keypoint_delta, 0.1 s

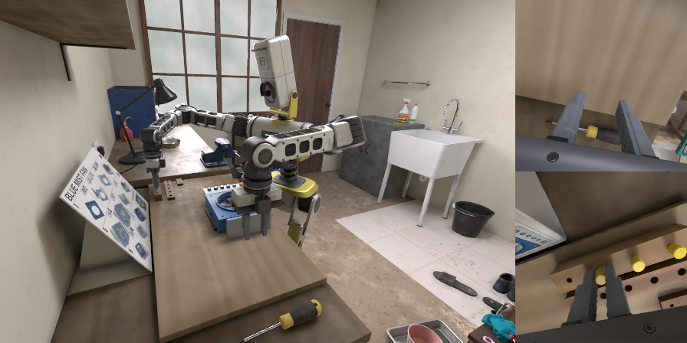R -421 442 959, 0 100 0, -29 0 96, 11. L 5 363 515, 0 100 0, 91 0 41, 37. Base. Camera 514, 1 36 93, 100 -3 0

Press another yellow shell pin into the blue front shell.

R501470500496500510502500489 L500500500
